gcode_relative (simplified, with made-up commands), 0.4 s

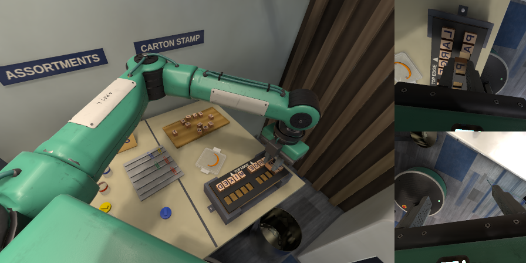R 346 -532 307, 0 0 -100, 0 -100 0, 110. L 493 -73 110, 0 0 -100, -60 -80 0, 21. Base. Head 22 45. Camera 129 27 556, 65 26 -71, 37 -93 0

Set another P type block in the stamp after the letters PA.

T2 G91 G1 X-4.6 Y-5.7 Z-3.1 A0.1 B0.0 C-1.0 S0.1
